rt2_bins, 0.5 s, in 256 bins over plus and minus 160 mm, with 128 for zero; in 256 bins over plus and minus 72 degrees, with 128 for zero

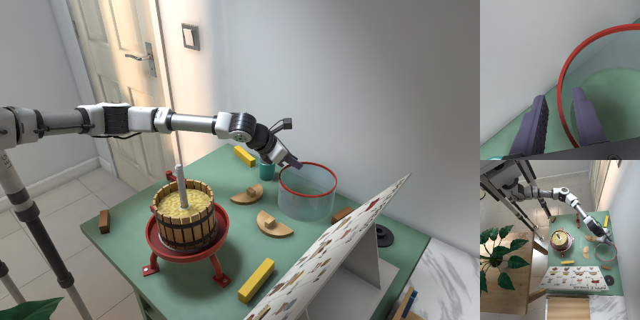R 896 416 98, 65 37 -67, 49 -87 0, 26. Base. Camera 911 -407 646, -19 81 -55, 98 21 -2

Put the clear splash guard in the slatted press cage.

0 128 128 128 128 128 128 254 128 128 128
